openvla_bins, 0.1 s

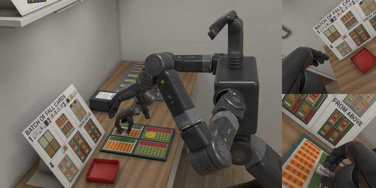R -74 175 1502, 2 88 47, -97 -11 24, 15, tips 15 34 125, 24 65 125, 6 65 125, -10 43 56, -22 42 51. L -36 67 1070, 3 88 47, 96 10 -25, 96, tips 15 12 123, 21 -106 124, 4 -106 125, -13 -107 122, -28 -104 102. Base. Camera 1725, -3 -88 -47

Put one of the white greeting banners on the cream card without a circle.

129 133 119 128 128 128 1 128 128 128 128 128 128 128 128 128 128 128 128 128 128 128 128 128 128 128 128 128 255 128 128 128 128 128 128 128 128 128 128 128 128 128 128 128 128 128 128
